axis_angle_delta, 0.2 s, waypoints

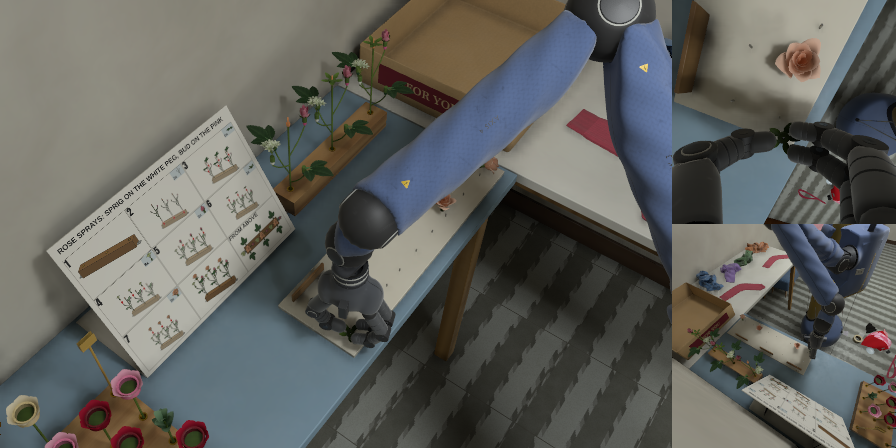R 478 -667 38, -1 2 -100, -80 60 2, 13, tips 0 -21 158, 15 15 160, -15 15 160. Base. Camera 730 -60 1183, -22 -58 -78, -94 35 0

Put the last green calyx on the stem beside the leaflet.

position: 0.1 0.0 1.2; rotation: 0.55 0.82 0.18 0.1; gripper: 1.0; thumb: 0.0 0.1 -0.1; index: 0.0 -0.1 -0.1; middle: 0.0 -0.1 -0.1
base: 0.0 0.0 0.0
